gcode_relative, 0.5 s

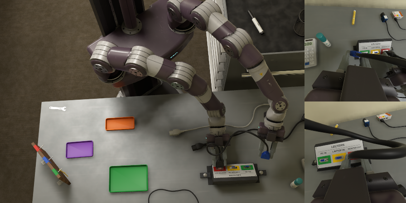R 608 -40 54, 75 -50 -43, -56 -83 0, 33. L 701 113 135, 48 -53 -70, -75 -66 -1, 33. Base. Camera 828 -379 1644, -36 16 -92, 58 81 -9

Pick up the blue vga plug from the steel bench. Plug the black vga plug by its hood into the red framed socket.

T1 G91 G1 X2.5 Y-1.9 Z-8.4 A0.8 B0.7 C-0.1 S22.9
T2 G91 G1 X-0.9 Y0.0 Z0.5 A0.0 B0.0 C0.0 S22.8
